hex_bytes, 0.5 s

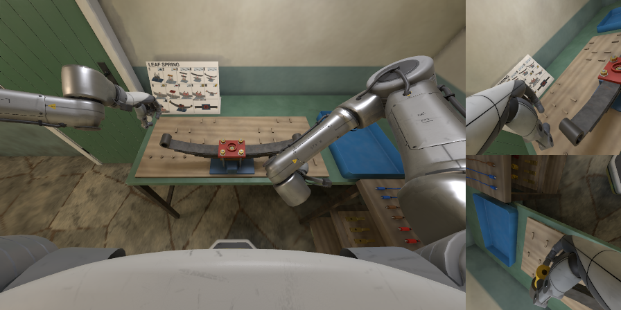R 279 503 356, 34 -7 94, 24 97 -1, 16, tips 16 29 122, 18 72 123, 7 49 68, -11 47 60. L -300 415 445, 0 100 0, -34 0 -94, 11, tips 16 -31 122, 18 -71 123, 7 -47 80, -11 -43 71. Base. Head 0 55. Camera 693, 0 82 57, 100 0 0

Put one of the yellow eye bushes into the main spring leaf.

7FB7FF81A800800800FF17E88077FB800800800800800800800800800800800800800800800E32800800800800800800800800800800800800800800800800800
